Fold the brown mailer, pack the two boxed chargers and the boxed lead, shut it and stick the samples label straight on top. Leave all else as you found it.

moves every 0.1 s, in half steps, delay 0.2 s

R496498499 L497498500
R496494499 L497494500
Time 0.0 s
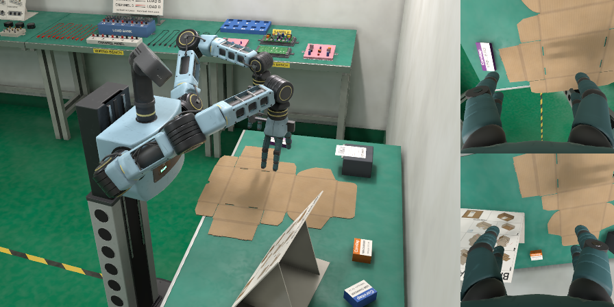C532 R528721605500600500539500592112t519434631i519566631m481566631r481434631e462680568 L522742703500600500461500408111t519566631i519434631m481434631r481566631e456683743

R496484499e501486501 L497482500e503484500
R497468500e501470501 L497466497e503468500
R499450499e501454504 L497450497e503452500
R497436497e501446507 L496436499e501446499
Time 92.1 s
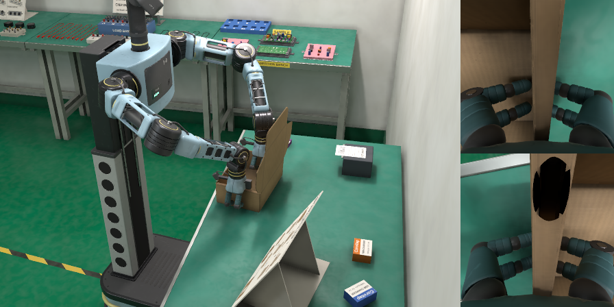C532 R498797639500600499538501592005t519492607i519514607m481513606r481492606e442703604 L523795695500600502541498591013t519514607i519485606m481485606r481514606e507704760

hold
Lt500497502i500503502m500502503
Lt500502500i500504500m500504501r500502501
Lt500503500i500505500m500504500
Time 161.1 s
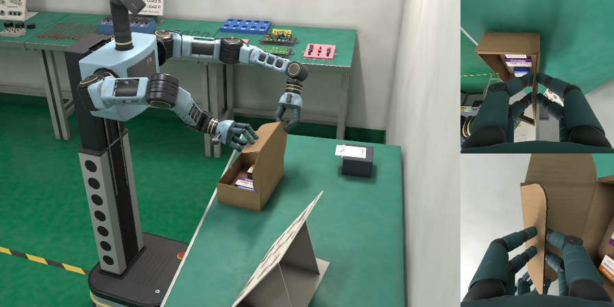C532 R512741659591520463482598508000t518493628i519506630m481506631r481493629e442677629 L544750696477580444592500461000t519504629i519492629m481491629r481503627e495700770

R499506499506500514500t500521488i500467475m500467474r500533476e491496486
R496496499507500521500t500508496i500486492m500486492r500514493e483492472 L501500499500498500500
R493482499513500532500t500499500i500501500m500501500r500499500e470480456
R492466500517500542500t500497500i500503500m500503500r500497500e460464450
R487446502520500548500t500495500i500504500m500505500r500496500 L500500497
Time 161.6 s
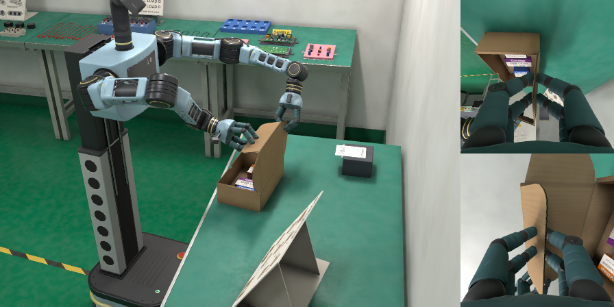C532 R512741659590523463478597509000t518493628i519507631m481507631r481493629e441676627 L545750696477580444592500461000t519504629i519492629m481491630r481503627e495700770

R484432504520500551500t500486501i500516499m500516499r500488500 L499500499
R475422509519498546500t500483502i500514500m500514500r500486500 Lt500476484r500470475
R466420506520498542500t500488502r500486500
R461436468534492542500t500498501r500495500
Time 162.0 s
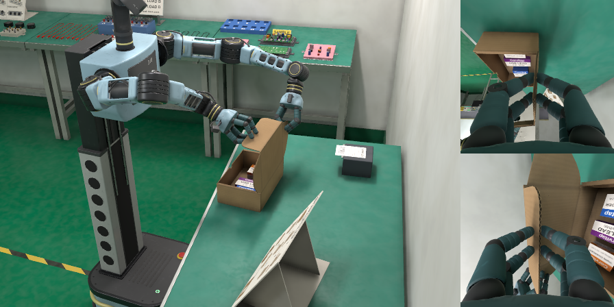C532 R511735659581548466456588518010t518486629i519512631m481513631r481486630e434669620 L545750696477580444592500462000t519504629i519492629m481491630r481503627e495700770

R461454420550484543500t500502501r500500501
R465474382566480545500
R474484363573478543500
R494496357575478543500
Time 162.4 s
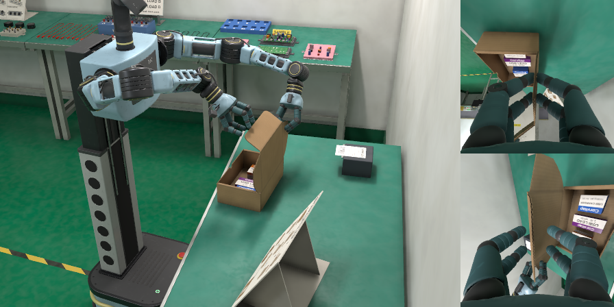C532 R506725658569568475438573527031t518476630i519523631m481523631r481475630e422664610 L545750696477580444592500462000t519504629i519492629m481491630r481503627e495700770

R514508357575478543500
R530522364574478542500 Li500537470m500535474
R538534375571478539500
R541558403558482529500
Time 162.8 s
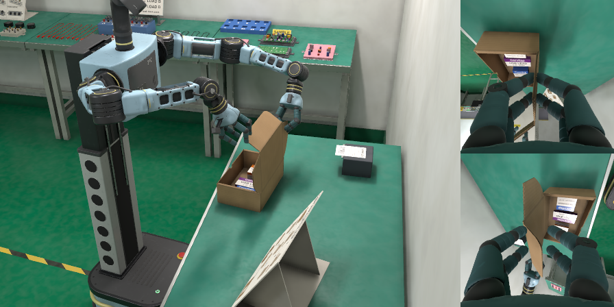C532 R502724634546587518416535542030t518477631i519523631m481523631r481477631e406674596 L545750696477580444593500462000t519504629i519492629m481491630r481503627e495700770

R545580432541486518500
R536588471524494510500
R526580505510498504500t500503500i500497500m500497500r500503500
R517564525t500505499i500492498m500492498r500508498
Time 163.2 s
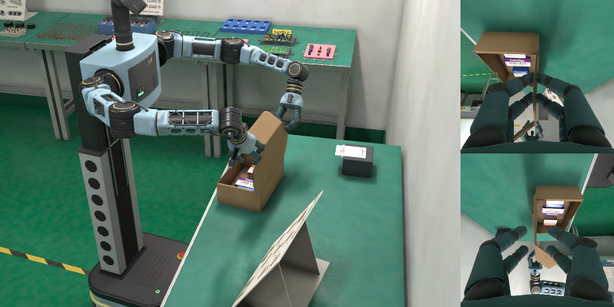C532 R509732617525582552408503539030t518477631i519523631m481523631r481477631e419686600 L545750696477580444593500462000t519504629i519492629m481491630r481503627e495700771

R513554532t500502500i500498500m500498500r500502500
R510544530t500502500i500498500m500498500r500503500
R509536528t500511497i500485495m500484495r500516495 Lt500477484r500470474
R506526520t500504500i500497500m500496500r500504500
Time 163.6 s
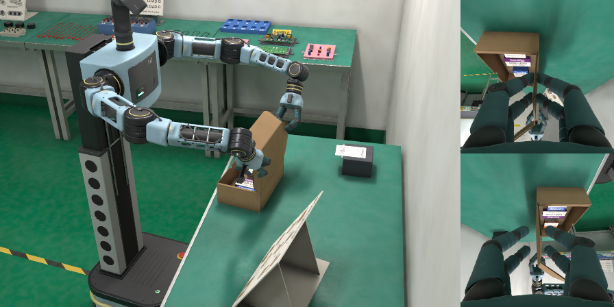C532 R513743618523579557407500538023t518480631i519519630m481519630r481481630e425693605 L545750696477580444592500462000t519504629i519492629m481491630r481503627e495700771

R503518514t500503501i500498501m500497501r500503501
R500510508t500501502i500501503m500506502r500500502
Rt500503501
Rt500505500i500497501r500504501
